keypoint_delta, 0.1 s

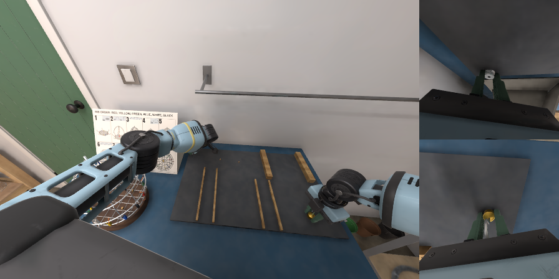R 387 561 221, 0 100 0, 18 0 -98, 23. L -97 559 561, -44 84 32, -57 0 -82, 19. Base. Head 18 40. Camera 584, 0 64 77, 100 0 0

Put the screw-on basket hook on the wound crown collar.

R500485501504500477496500523 L501481500511500516489500484 B500500500 E500500
